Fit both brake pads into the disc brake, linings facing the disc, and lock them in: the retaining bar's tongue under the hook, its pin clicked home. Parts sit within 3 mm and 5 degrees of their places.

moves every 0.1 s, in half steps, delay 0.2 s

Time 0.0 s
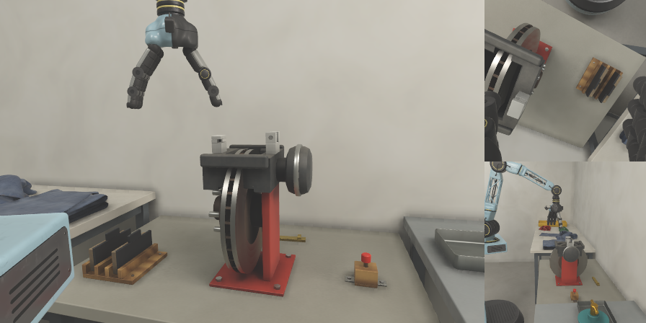C508 R463490439500600500401500490152t500408676i530590678m500590678r470590678e437378335

hold
Ri500503499r500503499
Ri500513494r500513494
Ri500520490r500520490
Ri500528482r500528482
Ri500522485r500522485
Ri500515489r500515489
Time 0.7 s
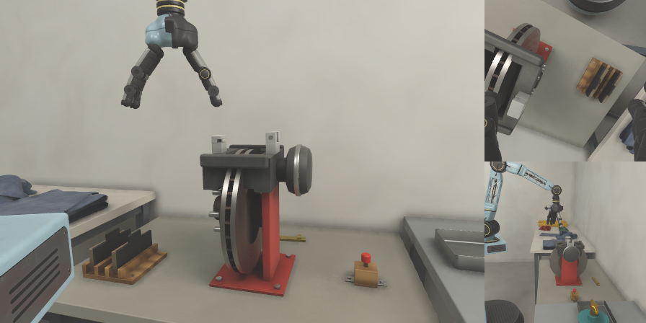C508 R463490439500600500401500490152t500408676i530605672m500590678r470605672e437378335

Ri500508494r500508494
hold
hold
R493510504500504500500t500504500m500497500
R480524510500512500500t500507500m500493500
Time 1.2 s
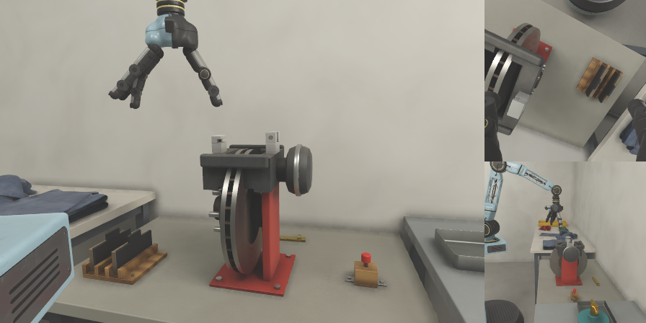C508 R463490439500600500401500490152t500407676i530624658m500590678r470624658e437378335

R464546518500524500500t500510500m500490500
R450566525500538500500t500511500m500489500
R440578528500552500500t500510499m500490499
R437582530500560500500t500508499m500490499
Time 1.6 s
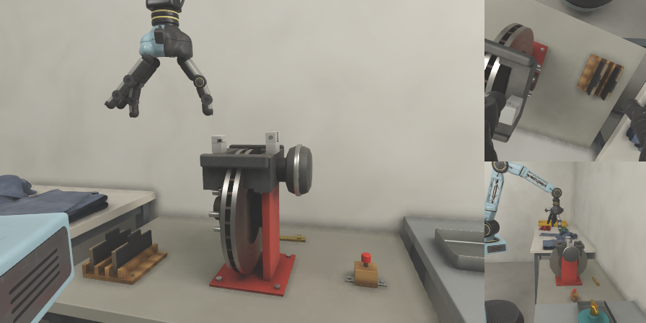C508 R458497441500600500400500502142t500416676i530624658m500581679r470624658e438378338

R439580529502566499500t500507499m500489499
R440578528502568499500t500506500m500489500
R444576526501570502500t500507500m500489500
R444572526501570502500t500507500m500489500
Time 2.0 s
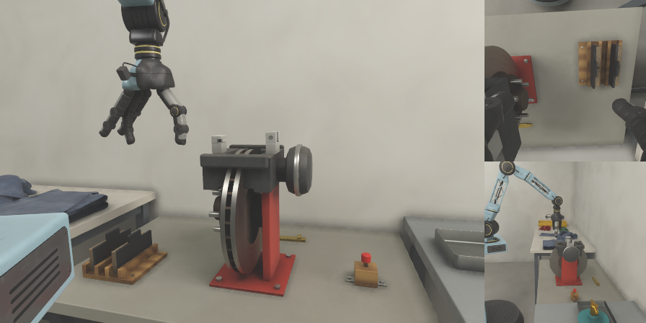C508 R447511447501600499408501539122t500425676i530624658m500570678r470624658e438382349

R447570527503570501500t500508500m500488500
R446570526502568499500t500509500m500488500
R446572526502568499500t500509500m500494500
R445574528502568499500t500509500m500495500
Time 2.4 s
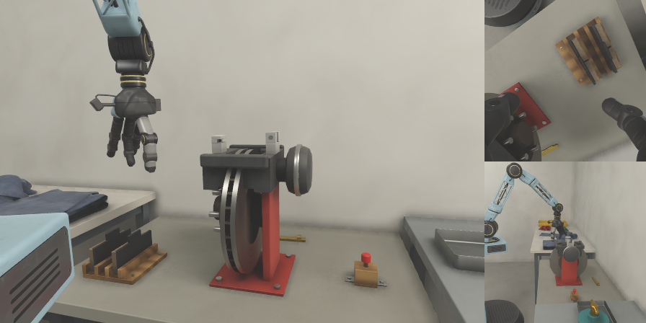C508 R434528453500600500444500583099t500433676i530624658m500555678r470624658e434387362

R441578530503570501500t500509500m500497500
R437584530501570502500t500509500
R438584532500564500500t500509500
R441578530502554499500t500505500i500500499m500488499r500500499
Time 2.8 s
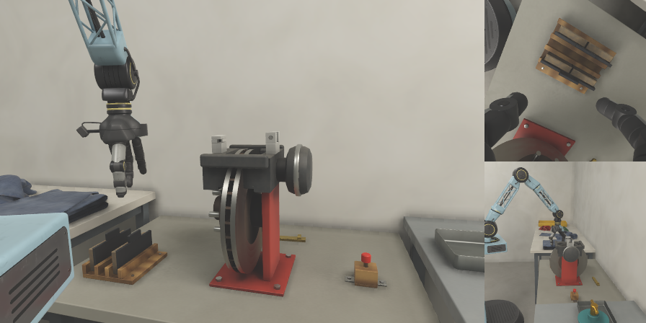C508 R424542458500600500484500599085t500441676i530624658m500549678r470624658e426394375

R449564524502540499500t500500499i500501499m500499500r500501499
R463546516503526501500t500502500
R479528511503514501500t500502500
R491512505t500503500i500504496r500504496
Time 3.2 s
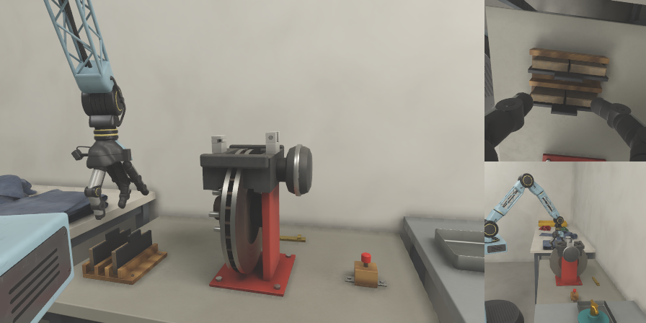C508 R410559465500600499526501597072t500448676i530621660m500543677r470621660e415404388

hold
hold
Ri500504496r500504496
R500510500t500503500i500503497m500497500r500503497
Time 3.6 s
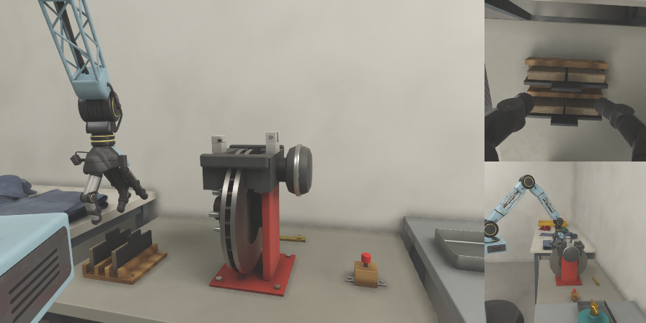C508 R409562466500600500530500596073t500450676i530622660m500547678r470622660e413406390

R501532502t500505500m500495500
R502546504t500505500
R502548504t500505500m500496500
R502542499t500507499i500502498m500489498r500502498
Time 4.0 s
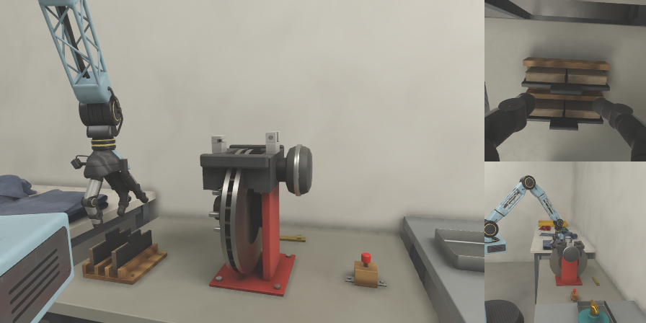C508 R409566466500600500529500596068t500453676i530621660m500544678r470621660e413407392

R500538500t500501500i500504496m500499500r500504496
R500528500t500503500i500504496m500498500r500504496
R500514500t500504500m500498501
hold
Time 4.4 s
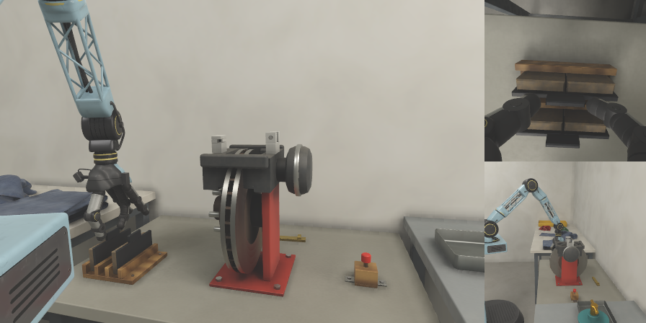C508 R409574466500600500529500596056t500458675i530620661m500537677r470620661e413413397

Rt500504500m500496500
Rt500504500m500496500
Rt500504500m500496500
Rt500504500m500500501
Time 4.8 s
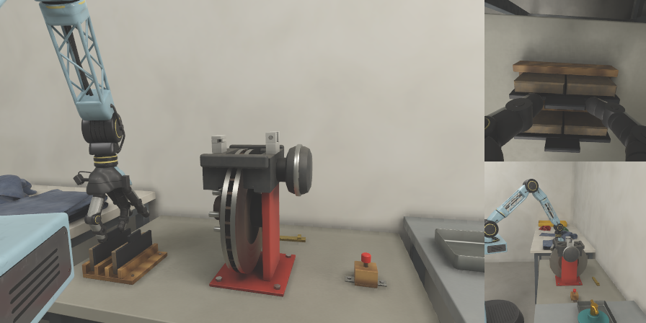C508 R409576466500600500529500596051t500461675i530620661m500535678r470620661e413414398

Rt500500501m500501500
Rt500510498i500503498m500483496r500503497
Rt500521494i500499501m500466488r500499500
Rt500529490i500495504m500456481r500496504
R500486500i500491507r500494505
R500464500t500530489i500491507m500456480r500495504
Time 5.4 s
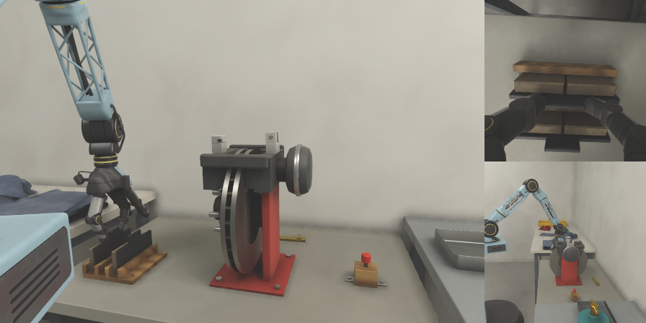C508 R409576466500600500529500596044t500465676i530621660m500532678r470618663e413414398

R500440500i500492506r500494504
R500424500i500494504
R503406501i500497502
R507392501
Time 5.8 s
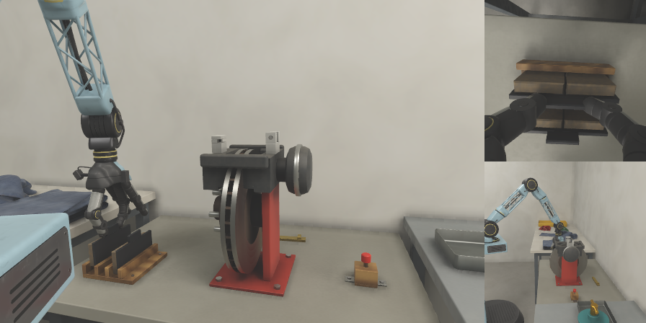C508 R409571466500600500529500596043t500465675i530612668m500532678r470611668e413410395

R515378499i500498501r500503498
R525372496
R537370497
R545370495i500497502
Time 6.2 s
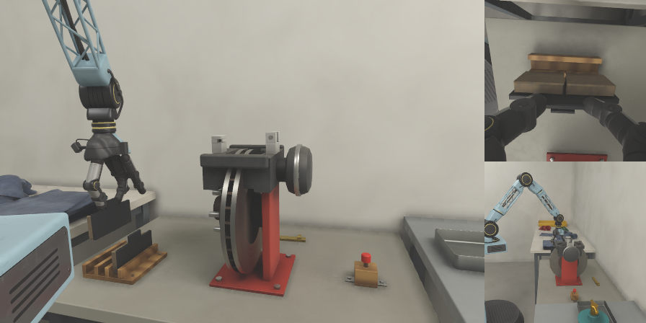C508 R410551466500600500529500596043t500465675i530608670m500532678r470604673e414400384

R553374493
R563380491
R571384490
R580390489
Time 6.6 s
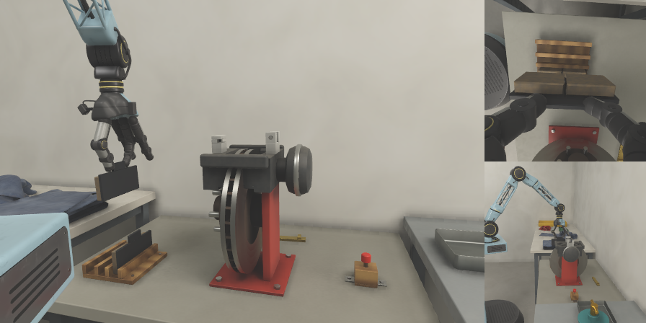C508 R417528465500600501529499596043t500465675i530605672m500532678r470604673e419390369

R586396488
R592404487
R598410486
R602416484
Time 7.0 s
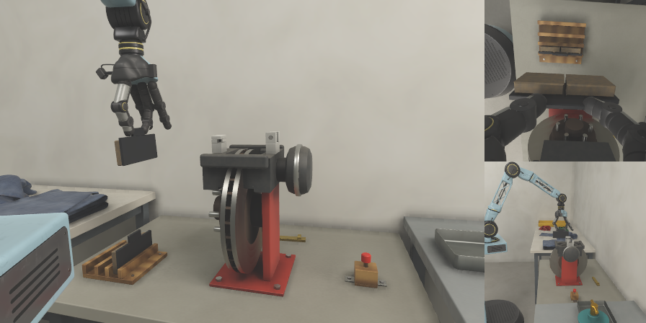C508 R435503462500600501529500596043t500465675i530603673m500532678r470604673e424385358

R606422484
R612430481
R616440481
R621448481499500498500
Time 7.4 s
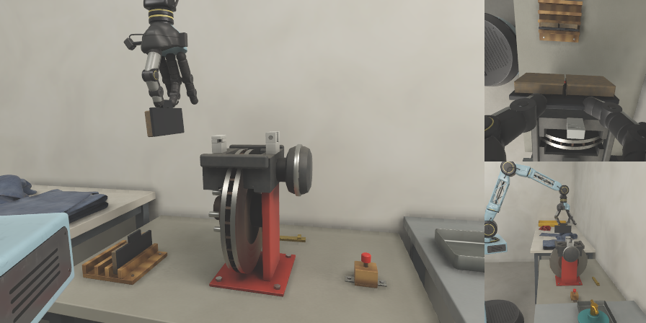C508 R455487459500600501529500596043t500465675i530603673m500532678r470605673e430382352

R625460481
R627474480
R624494479
R618518480
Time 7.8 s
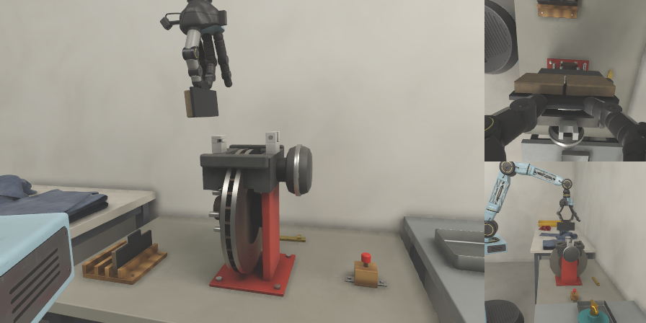C508 R477478456500600500529500596043t500465675i530603673m500532678r470605673e436383352

R597542484
R568558488
R537558490
R513548495
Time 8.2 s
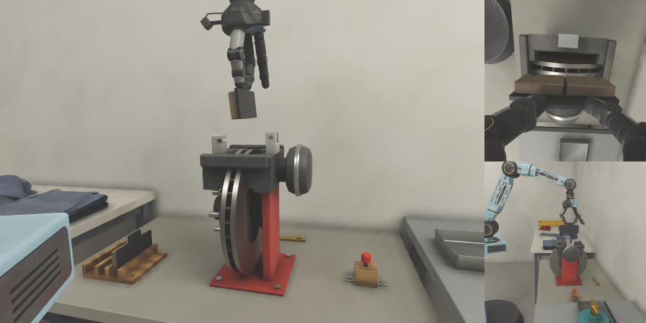C508 R504481452500600500529500596043t500465675i530603673m500532678r470605672e444386357

R502528499
R497510499
hold
R499492498
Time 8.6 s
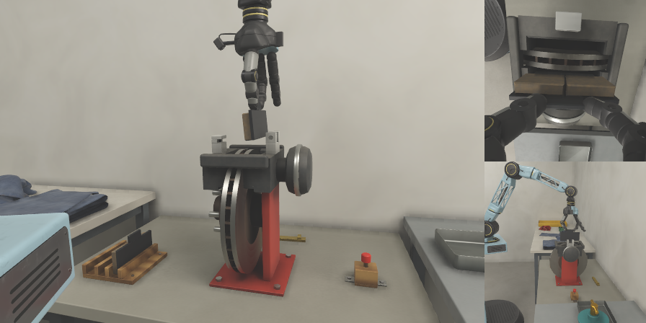C508 R509492451500600500529500596043t500465675i530603673m500532678r470605672e447388361

hold
hold
hold
hold
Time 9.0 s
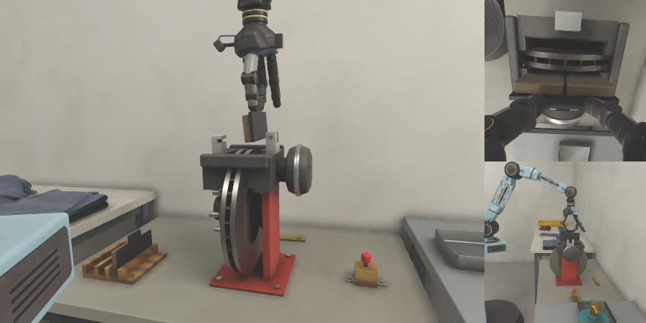C508 R509492451500600500529500596043t500465675i530603673m500532678r470605672e447388360

R499492498
hold
hold
hold
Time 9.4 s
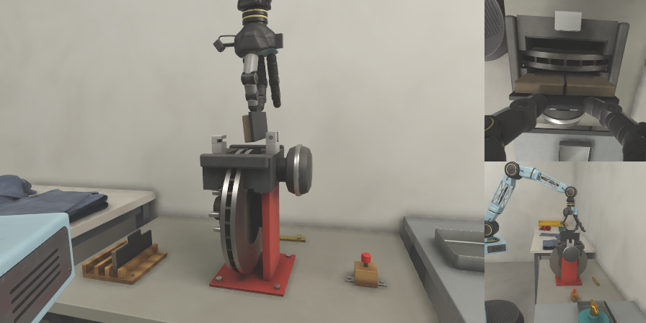C508 R509492451500600500529500596043t500465675i530603673m500532678r470605672e447388360

R500508500
R500522500
R500526500498502501500
R502520499
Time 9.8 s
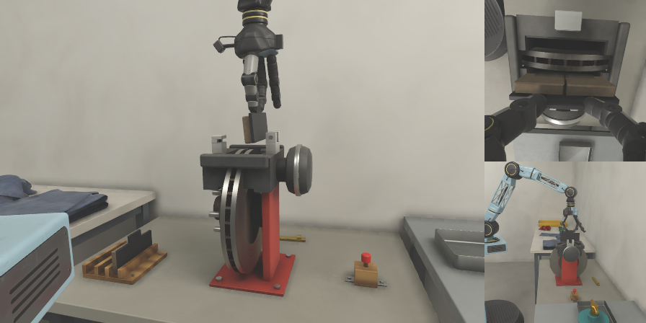C508 R509494451500600500529500596043t500465675i530603673m500532678r470605672e447388361

R501516497500500500500
R501518497
R502520499
R504522498
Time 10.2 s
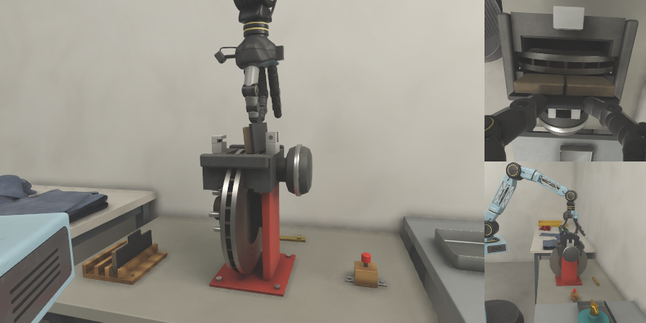C508 R510500451500600499530501596043t500465675i530603673m500532678r470605672e448389363

R505524497
R504526495
R504528498
R503526496
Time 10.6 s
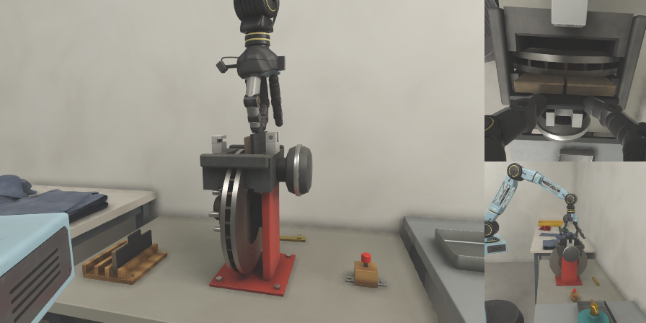C508 R511506451500600499530501596043t500465675i530603673m500532678r470605672e449391365

R501524497
R501524497
R499522498
R499520498
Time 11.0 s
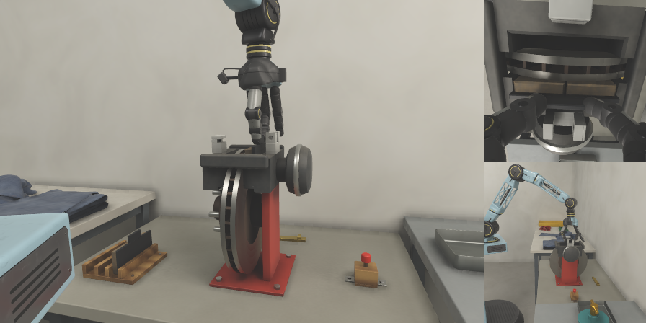C508 R511512450500600500530500596043t500466675i530603673m500532678r470605672e450392367

R499508498
hold
hold
R500498500
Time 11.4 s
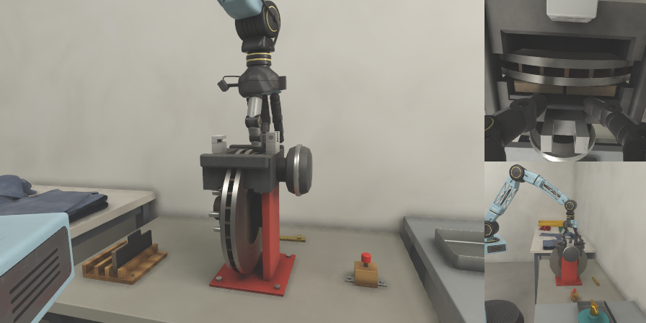C508 R511516450500600500530500596043t500465675i530603673m500532678r470605672e451393368

R500504500t500523493i500501499m500466488r500502499
R500502500t500508498i500501500m500488497r500501500
R498500501t500499500i500501500m500500501
R498500501i500500501m500501500
Rt500499500
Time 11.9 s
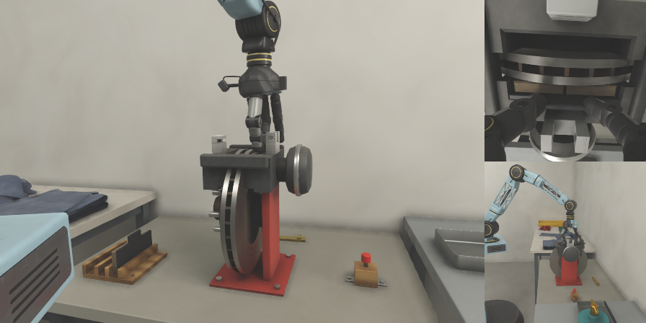C508 R511516450500600500530500596044t500465675i530604673m500532678r470606672e451393368

hold
Rt500498500i500502499m500502500r500502499
Rt500493500i500508495m500507500r500508495
Rt500489500i500511493m500511500r500512492
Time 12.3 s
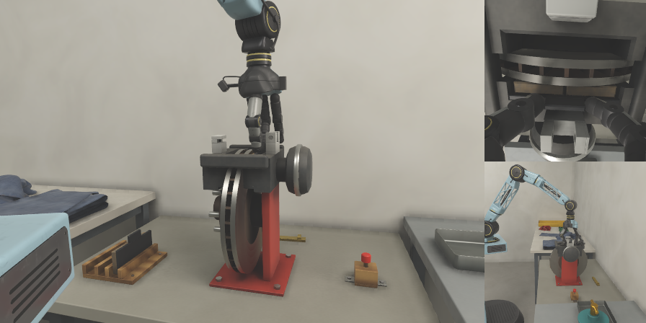C508 R511516450500600500530500596048t500463676i530603673m500534678r470605673e451393368

Rt500492500m500508500r500509494
Rt500496500i500512490r500512490
R500498500i500510491r500510492
R500480500t500499500m500501500r500509492
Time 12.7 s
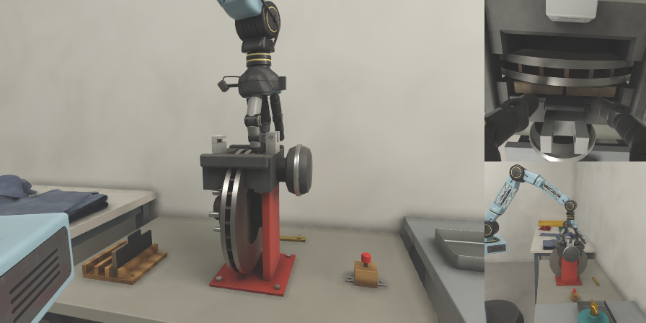C508 R511516450500600500530500596065t500454676i530613667m500543678r470615665e451393369

R500458500i500506495r500509492
R494428501i500504497r500505496
R486410503r500505496
R466408504
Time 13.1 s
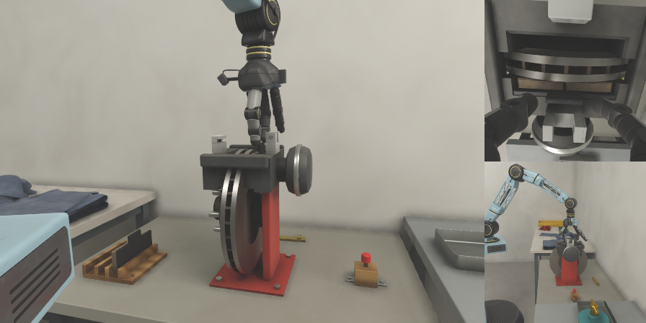C508 R511511450500600500530500596067t500454676i530623658m500544678r470622660e450392367

R443418507r500501499
R413452511
R391488515
R382524515
